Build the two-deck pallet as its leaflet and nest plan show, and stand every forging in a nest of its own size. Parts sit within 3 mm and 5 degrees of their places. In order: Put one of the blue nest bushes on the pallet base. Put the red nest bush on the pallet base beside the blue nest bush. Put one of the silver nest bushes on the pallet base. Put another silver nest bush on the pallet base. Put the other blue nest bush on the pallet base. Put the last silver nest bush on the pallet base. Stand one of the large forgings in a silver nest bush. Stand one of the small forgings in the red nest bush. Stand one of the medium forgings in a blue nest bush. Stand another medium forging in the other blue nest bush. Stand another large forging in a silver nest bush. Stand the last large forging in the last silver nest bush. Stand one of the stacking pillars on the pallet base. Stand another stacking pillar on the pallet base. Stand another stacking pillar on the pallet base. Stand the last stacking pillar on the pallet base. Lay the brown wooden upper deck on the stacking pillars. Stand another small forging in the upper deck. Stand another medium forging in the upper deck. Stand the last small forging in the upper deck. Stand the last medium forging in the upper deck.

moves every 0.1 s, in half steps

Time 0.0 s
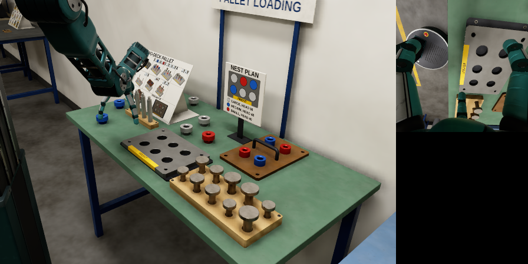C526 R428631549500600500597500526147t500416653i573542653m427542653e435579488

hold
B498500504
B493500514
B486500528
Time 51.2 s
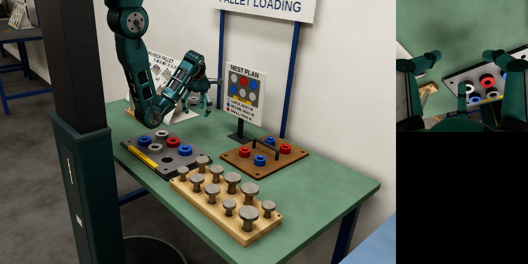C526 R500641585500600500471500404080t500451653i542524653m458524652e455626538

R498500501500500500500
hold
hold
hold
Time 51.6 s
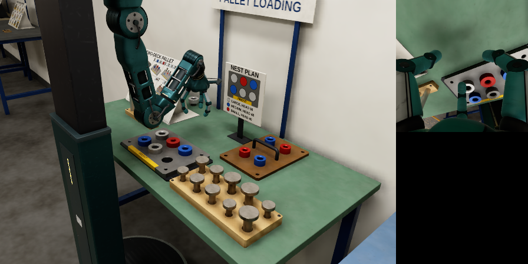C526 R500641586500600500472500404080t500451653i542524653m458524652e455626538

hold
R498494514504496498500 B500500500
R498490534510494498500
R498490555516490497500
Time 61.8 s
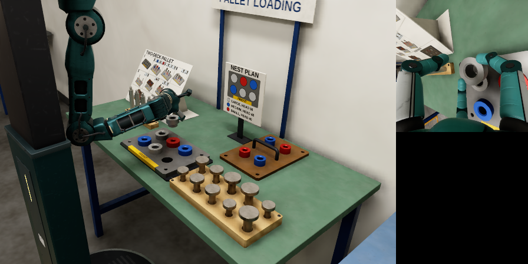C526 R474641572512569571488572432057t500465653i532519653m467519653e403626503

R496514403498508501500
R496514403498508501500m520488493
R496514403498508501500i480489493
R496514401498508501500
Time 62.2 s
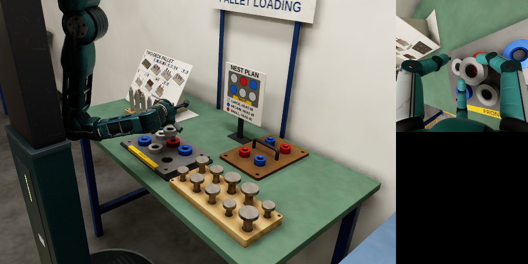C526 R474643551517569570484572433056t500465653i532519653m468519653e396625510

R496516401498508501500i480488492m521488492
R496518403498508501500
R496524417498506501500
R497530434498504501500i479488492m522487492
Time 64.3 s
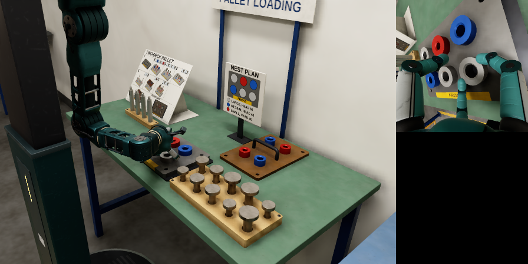C526 R473658527520571567478570432056t500465653i532519653m468519653e405626516

hold
Ri476486490m526485489
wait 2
Rt500495500i480488492m522487491
Rt500489500i486492494m516491493
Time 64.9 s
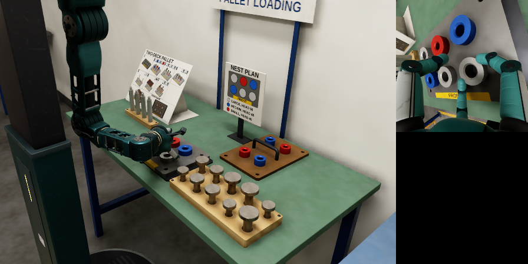C526 R473658527520572567478570432057t500463653i532519653m468519653e405626516

R500498500t500489500i488493494m514492494
R500494500i490494495m512493494
R501486497i491495496m510494495
R501476497i492496497m508495496
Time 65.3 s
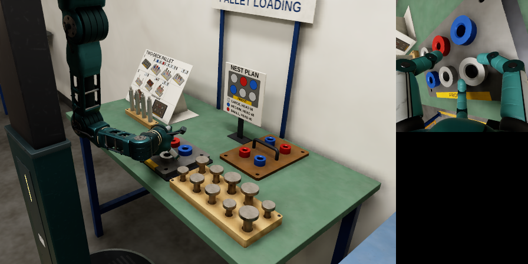C526 R473657527520572567478570432065t500453653i533519651m468519651e405626516

R503456497498500501500i494496498m506496498
R508440492496502502500i495497498m505497499
R528444474489510505500i496498499m503498500
R550460454482518508500i498499499m501499500
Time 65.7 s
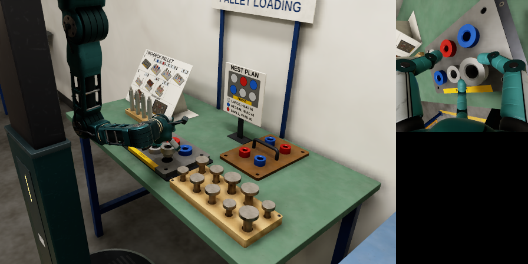C526 R476647525521575563475566430066t500453653i534520651m467519651e407626515

R562476442478522510500i499499500m500500501
R565488440478524510500i501500500m499501500
R564494441478524510500i502501501m497502501
R564498441477524512500i506504501m493504501
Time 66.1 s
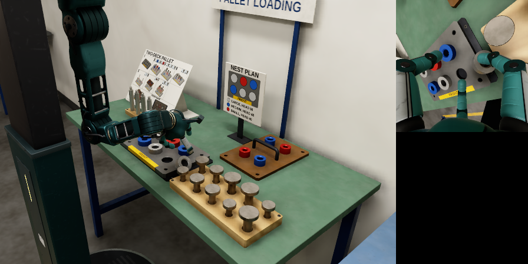C526 R489643512524585546458552426068t500453653i535520651m466520651e417627507

R564498441477524512500i507504501m493504501
R565496440477524512500i505503501
R565498440478524514500
R565498440481524515500
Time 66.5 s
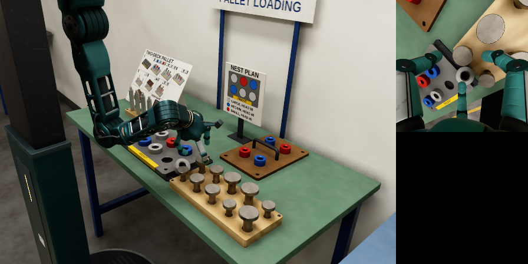C526 R503643498521594527440534427078t500453653i541524652m459524652e430626499

R564496441481524517500
R564496441481524517500
R566496442481524517500
R564498443482524519500
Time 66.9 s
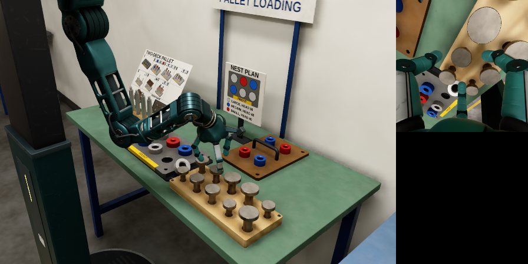C526 R517643485511599512425516436078t500453653i541524653m459524652e446621493

R558500448486522517500
R548502455489518514500
R536506467491512509500
R523508479492508506500
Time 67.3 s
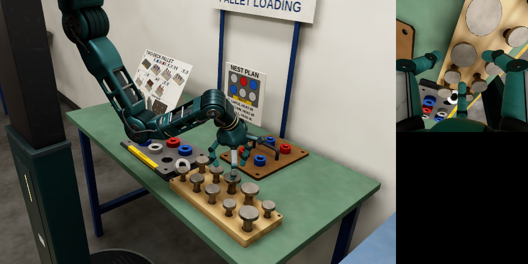C526 R528643475501600502416502446078t500453653i541524653m459524652e458615489

R511506491
hold
hold
R498500501
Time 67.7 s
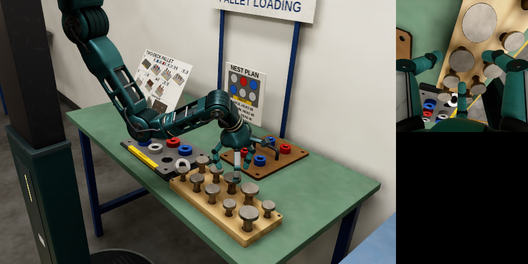C526 R529644474500600500415500447078t500453653i541524653m459524652e459614489

R496500502t500498500i502501500m498501500
R486498508500496500500
R473496518497490499500
R457498532496482500500
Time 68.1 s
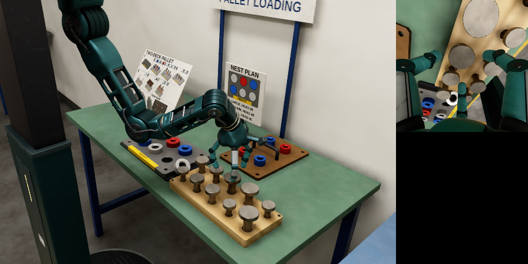C526 R526644476500600499417500445081t500451653i543525653m458525652e457616490

R444502542495476498500
R435504551495472498500
R428504554495470498500
R429504556495468498500
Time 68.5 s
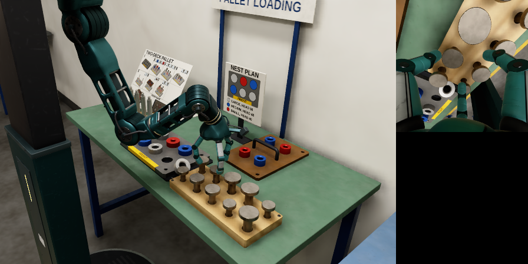C526 R513644486503600495429499429082t500451653i543525653m457525652e446621496

R432504554495468498500
R438506552495468498500
R441510548495470498500
R448514541495472498500
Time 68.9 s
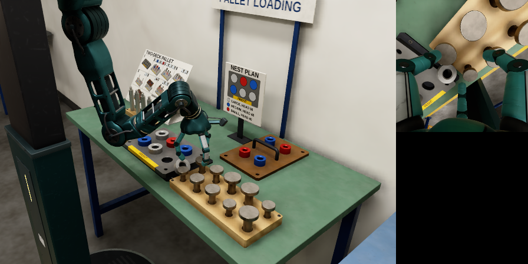C526 R499646497507599492448497415082t500451653i543525653m457525652e434626502

R459518531496474500500
R470520522496478502500
R478522514498484501500
R484522509498488501500
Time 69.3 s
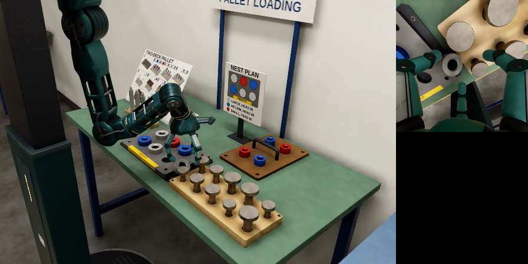C526 R492650502509599490462494408082t500451653i543525653m457525652e426627505

R489518505498492501500
R495510502
hold
hold
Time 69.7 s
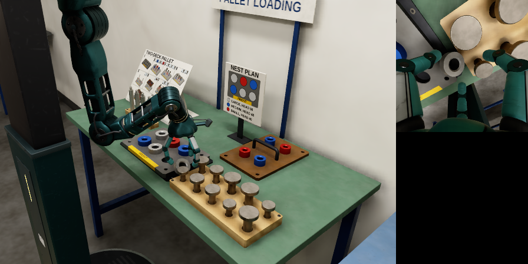C526 R490652503509599489466493406082t500451653i543525653m457525652e423627505

hold
R500506500501500502500
R498516501
R498532501
R498544501
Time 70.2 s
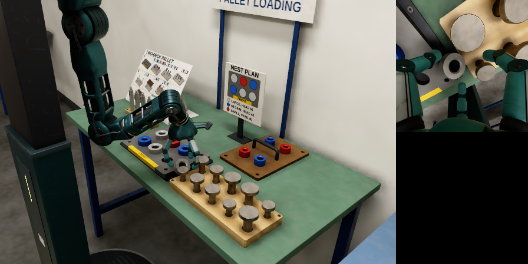C526 R490656503508599490466493406082t500451653i543525653m457525652e422627506

R500536500500498500500
R500518500
hold
hold
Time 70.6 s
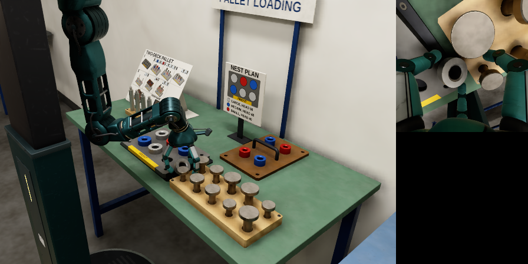C526 R490661503508599490467493406082t500451653i543525653m457525652e420627506

hold
Rt500509500m509495501
Rm506497503
Rm506497503
Rm506497502
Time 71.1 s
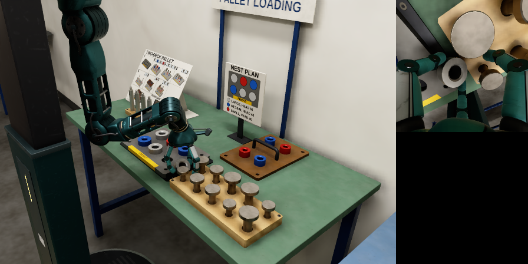C526 R490661503508599490467493406071t500459653i543525653m464521655e420627506

Rm508496501
Rm509495501
Rm508495501
Rm509495500
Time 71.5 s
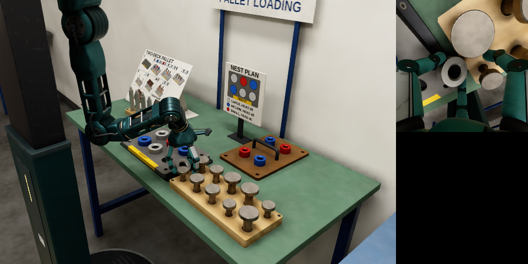C526 R490661503508599490467493406068t500458653i543525653m469518657e420627506

Rt500501499m511494498
Rt500503499
Rt500505498m509495498
Rt500507498
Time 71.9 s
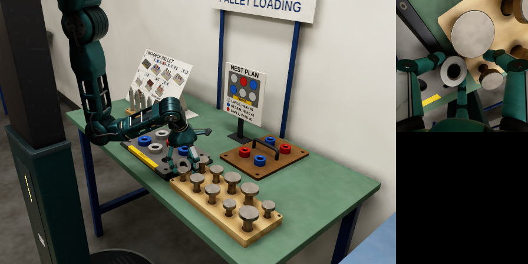C526 R490661503508599490466493406067t500457652i543525653m471517657e420627506

Rt500509498
R500494500
R500484500
R500472500499502498500
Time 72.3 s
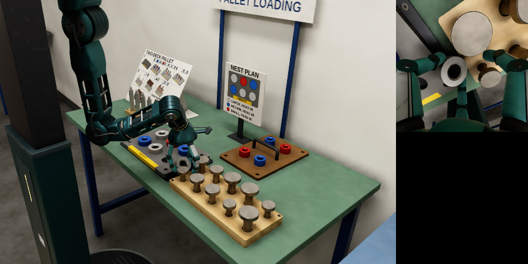C526 R490659503509599490466493406067t500459652i543525653m470517658e420627506

R497466503497504497500
R491468509490506493500
R489476514486510489500
R486486517483514486500
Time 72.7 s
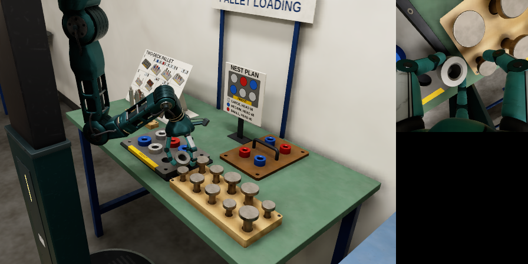C526 R489653504514597481460488409067t500459652i543525653m470517658e418627507

R485492520480514485500
R485496520477514484500
R485498520476516485500
R484500518476516486500
